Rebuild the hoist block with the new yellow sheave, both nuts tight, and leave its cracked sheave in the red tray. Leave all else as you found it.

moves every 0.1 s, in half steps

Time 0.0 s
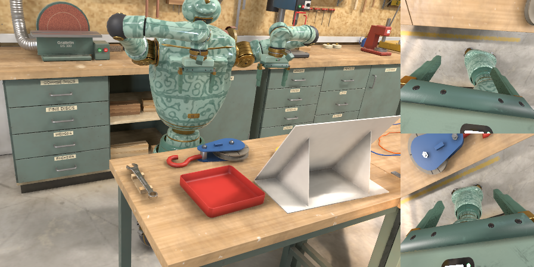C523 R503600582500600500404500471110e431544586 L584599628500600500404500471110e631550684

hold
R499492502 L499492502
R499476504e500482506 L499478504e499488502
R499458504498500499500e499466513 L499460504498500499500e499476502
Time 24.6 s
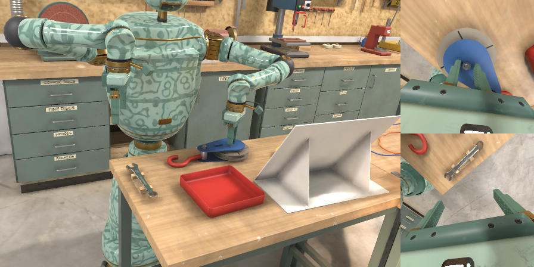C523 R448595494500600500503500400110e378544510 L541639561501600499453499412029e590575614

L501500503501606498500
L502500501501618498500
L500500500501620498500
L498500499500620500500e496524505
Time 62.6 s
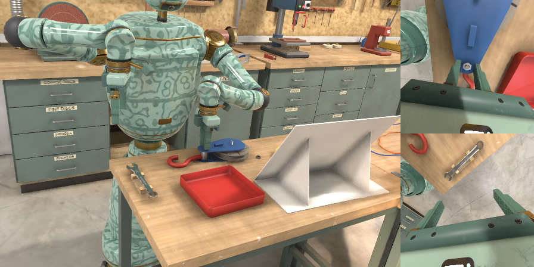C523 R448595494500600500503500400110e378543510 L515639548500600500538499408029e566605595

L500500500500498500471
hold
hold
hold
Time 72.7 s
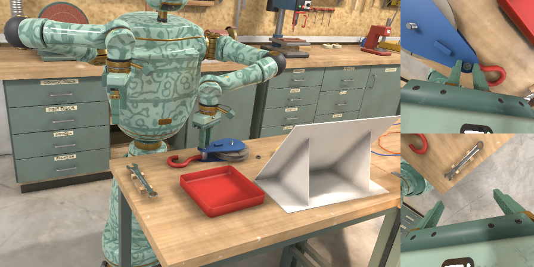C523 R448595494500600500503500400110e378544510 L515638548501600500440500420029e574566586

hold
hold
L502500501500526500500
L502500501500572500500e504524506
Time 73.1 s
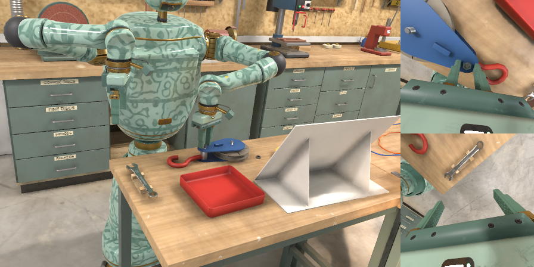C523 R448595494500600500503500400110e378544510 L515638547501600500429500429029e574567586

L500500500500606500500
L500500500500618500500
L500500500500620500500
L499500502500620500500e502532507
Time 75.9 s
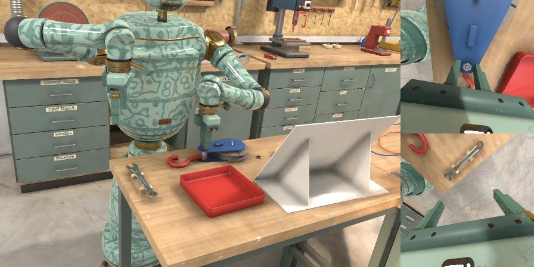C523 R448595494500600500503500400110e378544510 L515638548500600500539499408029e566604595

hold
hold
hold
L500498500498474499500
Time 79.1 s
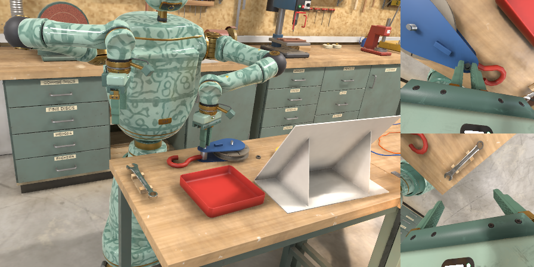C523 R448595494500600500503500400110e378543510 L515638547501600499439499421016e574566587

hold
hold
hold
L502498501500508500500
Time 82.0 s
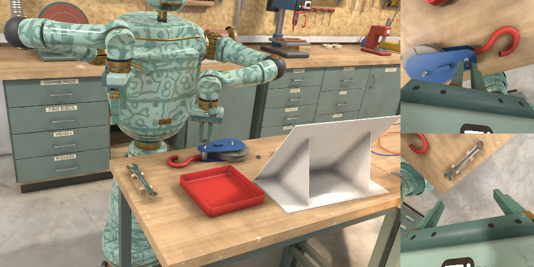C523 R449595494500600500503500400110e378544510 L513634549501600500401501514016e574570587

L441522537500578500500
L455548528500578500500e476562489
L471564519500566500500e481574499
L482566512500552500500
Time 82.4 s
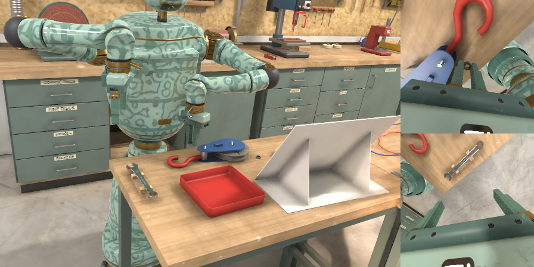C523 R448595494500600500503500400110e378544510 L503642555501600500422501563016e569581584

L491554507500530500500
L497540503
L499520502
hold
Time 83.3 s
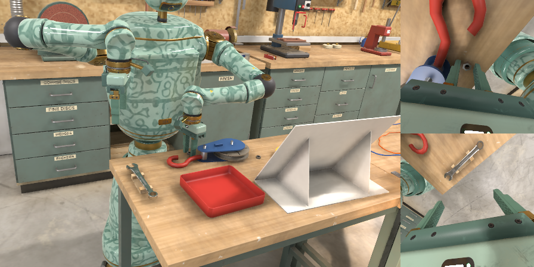C523 R448595494500600500503500400110e378544510 L502651556501600500432501573029e567588585

hold
L502492501
L509456499500506500500
L522416498500514500500
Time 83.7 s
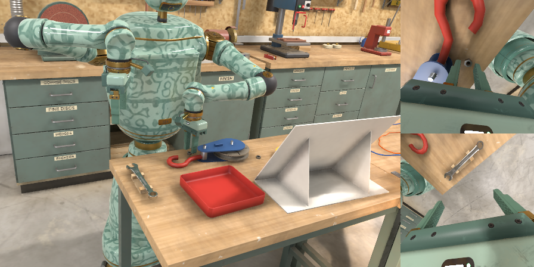C523 R448595494500600500503500400110e378544510 L502648556501600500433501574029e568586585

L550400498500522500500
L581408497500528500500e558442548
L608430497500530500500e566466573
L615456495500528500500
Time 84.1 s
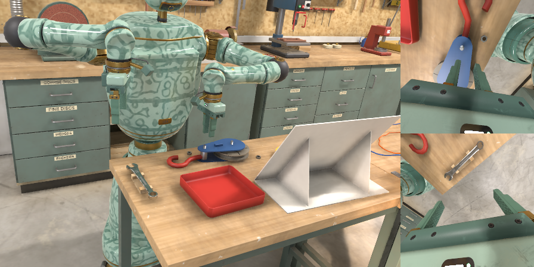C523 R448595494500600500503500400110e378544510 L521629555500600499450501586029e580574594

L578478498501518498500
hold
hold
hold
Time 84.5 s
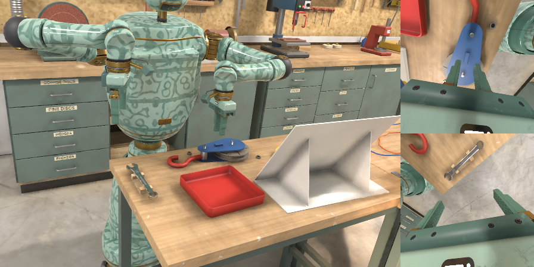C523 R448595494500600500503500400110e378544510 L527627554501600499454501589029e584573600

L504530500
L507558498
L504562500
L502546501
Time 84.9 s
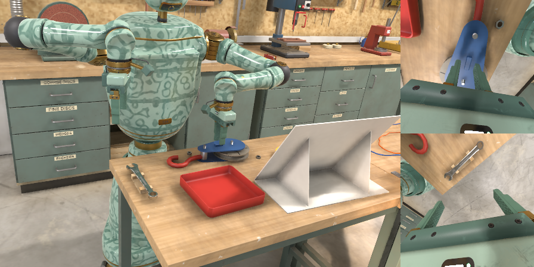C523 R449595494500600500503500400110e378544510 L528637554501600500454501589029e584579601

L499526502
L499508502
hold
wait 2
L500500500500500500471
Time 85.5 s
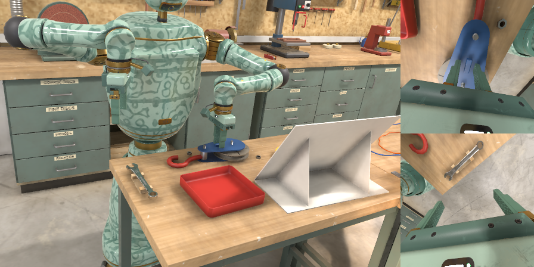C523 R448595494500600500503500400110e378544510 L528639554501600499454501589029e583581602

hold
hold
L500498500
L500496500
L500484500
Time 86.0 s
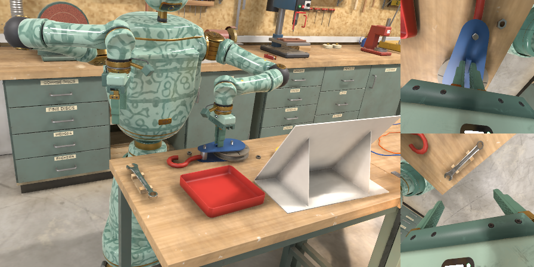C523 R448595494500600500503500400110e378544510 L528640554501600500454501589012e583581602

L500470500
L500460500
L500462500
L500474500
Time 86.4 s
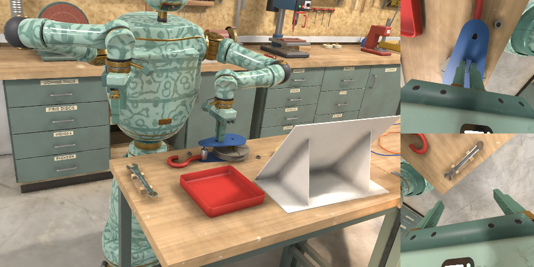C523 R448595494500600500503500400110e378544510 L528633554501600499454501589012e584577601

hold
L499494502
L499494502
L507494505
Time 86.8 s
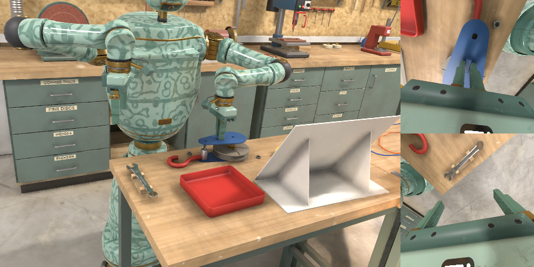C523 R448595494500600500503500400110e378544510 L528632554501600499454501589012e584576601

L541494527500504500500
L580494553500508500500
L602496569500510500500e546504621
L604496570501510498500
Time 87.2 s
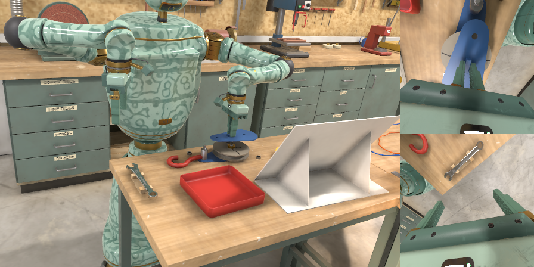C523 R449595494500600500503500400110e378544510 L542632563500600499459501591012e591576618

L603494568501510498500
L603494566501510498500
L604494568501510498500
L604494570503510499500
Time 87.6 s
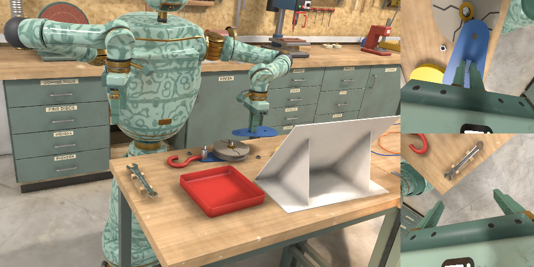C523 R448595494500600500503500400110e378544510 L564631577500600499466501594012e595574644

L604494568501510496500
L601498565501510496500
L598516564501510498500
L589536558501510498500
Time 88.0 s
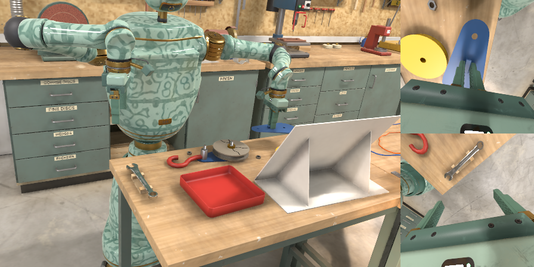C523 R448595494500600500503500400110e378544510 L586633591500600499473501596012e591570664

L565562542501510498500
L537576525501508498500
L515566510
L503544503
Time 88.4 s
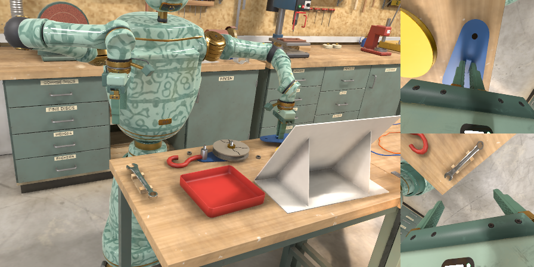C523 R449595494500600500503500400110e378544510 L596647597500600499479501598012e590571667

L496520500
hold
L498496499
hold
hold
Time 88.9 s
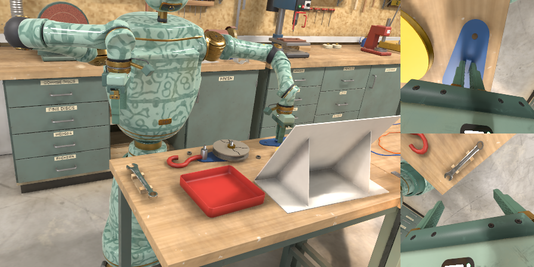C523 R449595494500600500503500400110e378544510 L596650597501600499479501598012e590572667

hold
L500500500500500500517
hold
hold
hold
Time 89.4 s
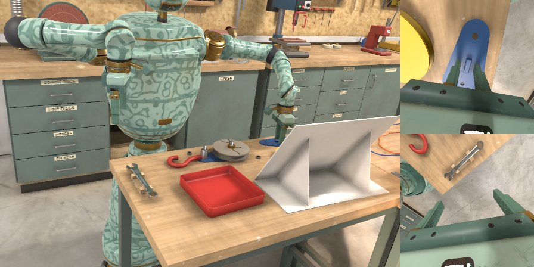C523 R448595494500600500503500400110e378544510 L596650597500600499478501598029e590572666

L494478500
L487440495
L470416482
L445418464
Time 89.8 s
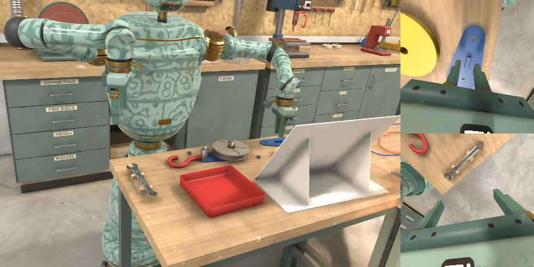C523 R448595494500600500503500400110e378544510 L593640595501600499478501598029e590570667

L421440448
L404468437e520512426
L396488432502500501517
L394494429
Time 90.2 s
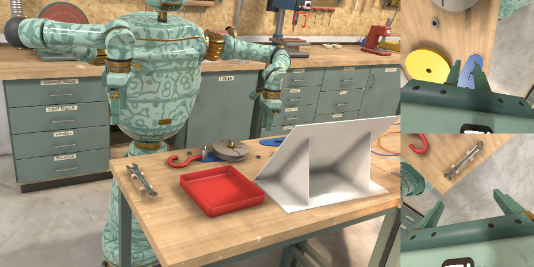C523 R448595494500600500503500400110e378544510 L577632585501600499479501598029e594572653

L394496431
L396496432
L396496432
L396496430
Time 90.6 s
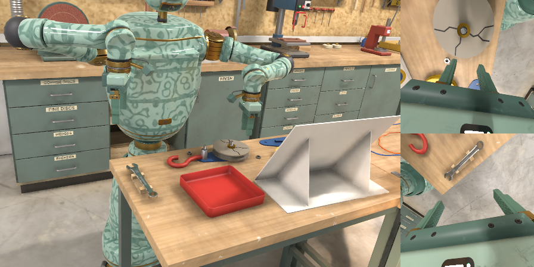C523 R448595494500600500503500400110e378544510 L552631568501600500479500598046e593576628

L418496447497500501500
L458498475
hold
hold
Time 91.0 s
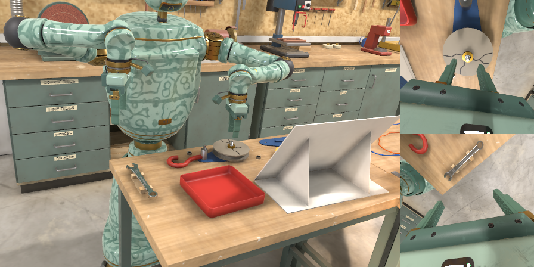C523 R448595494500600500503500400110e378544510 L541630561501600499478501598046e590576615

L500500500
L498516499
L499544502501502503500
L501560503
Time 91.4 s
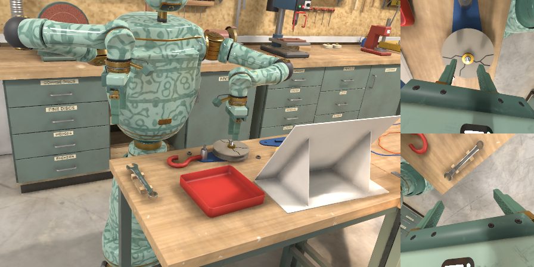C523 R448595494500600500503500400110e378544510 L541635561500600500479500598046e590579616

L501554503501500503500
L499536502
hold
hold
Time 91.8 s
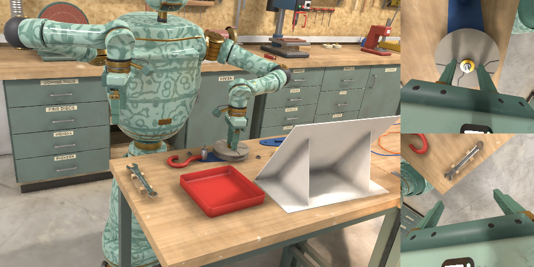C523 R448595494500600500503500400110e378544510 L541643561499600500479499598046e589585617

hold
hold
L500500500500500500460
L500500500500500500460
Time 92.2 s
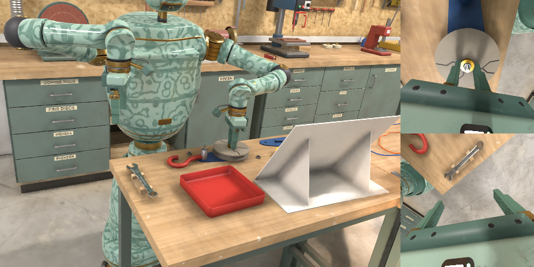C523 R448595494500600500503500400110e378544510 L541643561499600500479500598028e589584617

L500500500500500500472
hold
L499496502
L499484502
L500470500
L500462500
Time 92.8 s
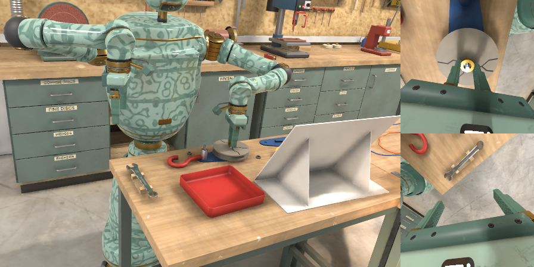C523 R448595494500600500503500400110e378544510 L542640561499600500479500598028e589583616

L500464500
L500476500
hold
L499498502
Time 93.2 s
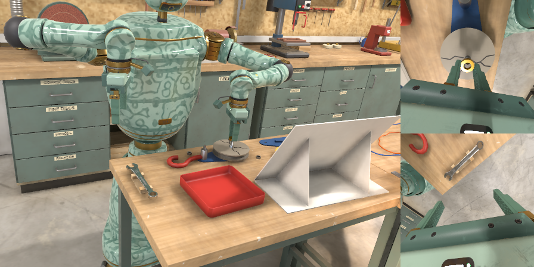C523 R448595494500600500503500400110e378544510 L542635561499600500479500598028e590579616

hold
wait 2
L543494523
L585492546
L601508556
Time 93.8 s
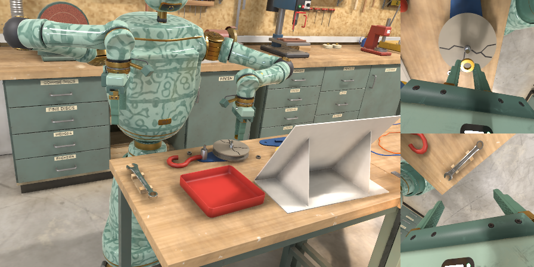C523 R448595494500600500503500400110e378544510 L550634565499600500479500598028e593578625

L591532552
L564558535
L538574519
L516566508499500497500
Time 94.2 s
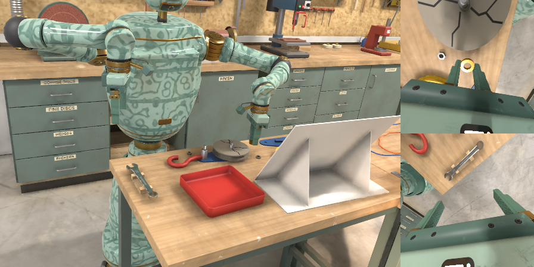C523 R448595494500600500503500400110e378544510 L564645573499600501479499598028e593581640

L503546503
L497522501
hold
hold
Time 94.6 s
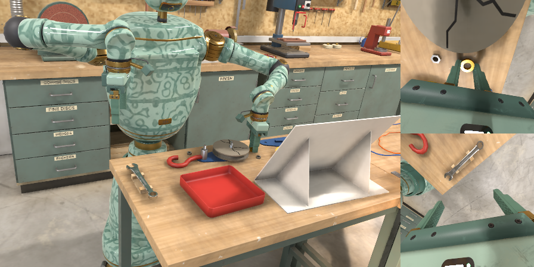C523 R448595494500600500503500400110e378544510 L565651574500600500479500598028e593584640

R538518530500494500500 L500502500500500500519
R574538559500488500500 L498496499
R592546572499486502500 L497460497500492500500
R593546575500486500500 L488422493500482500540
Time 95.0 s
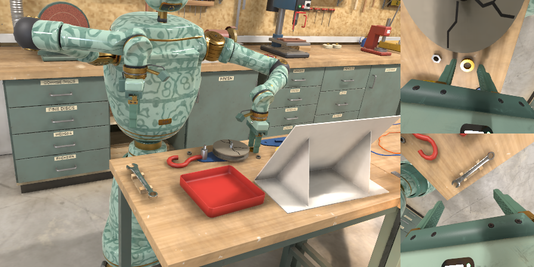C523 R458600502500600500508500400110e389543506 L565650574500600500479500598047e593583640

R591546574501484498500 L465416480500470500540
R590546573501484498500 L448434469500462500511
R592546572501486498500 L462462477502472501500
R594546573501486498500
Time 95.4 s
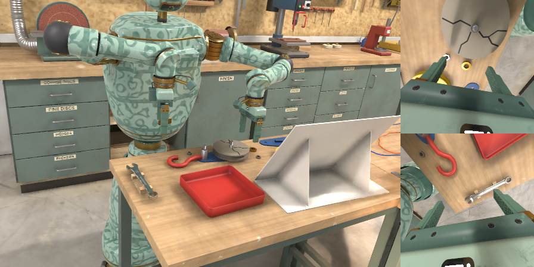C523 R480611519499600500520500402110e411543501 L557635569500600500457500590088e594577632

R593546575501486498500 L497498501
R593546575501486498478
R591546574501484498500
R591546574499484497500
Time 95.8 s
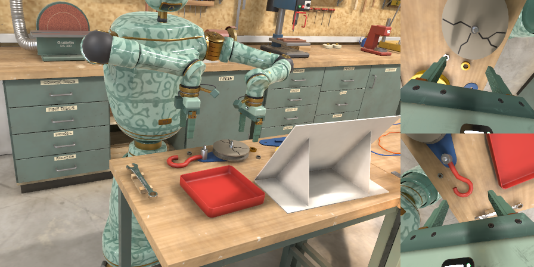C523 R499621534499600500530501405088e436548504 L557634569500600500456499590088e594577632

R592546572499486497500
R592546572501486498500
R592546572501484498500
R587542570499486497500
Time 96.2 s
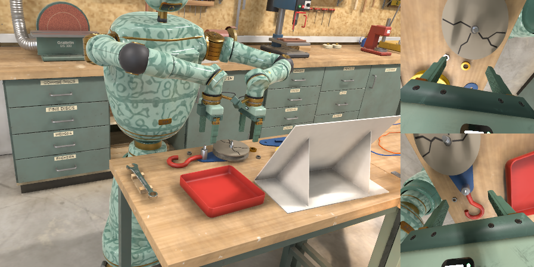C523 R519631549499600501541501409088e459556513 L557634569499600500456499590088e594577632

R555526545499492497500
R521510517
hold
hold
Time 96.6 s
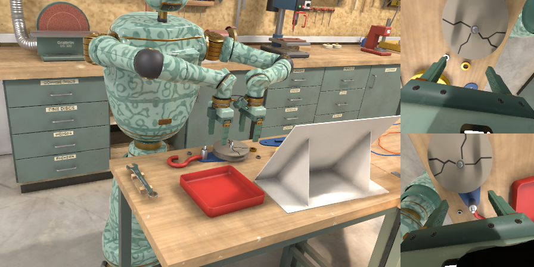C523 R526634555499600500544500410088e466560519 L557634569499600500456499590088e594577632

R498526499 L497524501
R497550497 L496546500
R497554497 L496552499
R499544497 L498542499
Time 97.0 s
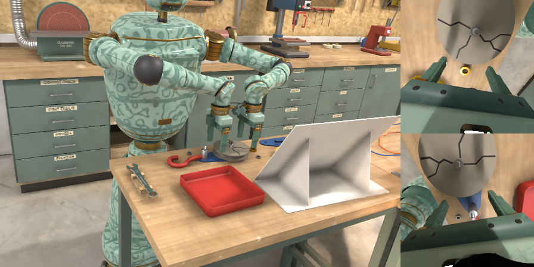C523 R525642554500600500544500410088e466565519 L556642568499600501456499590088e593581631

R499540502 L499538502
R499536502 L497534501
R504524501 L494522498
R509508504 L489506496
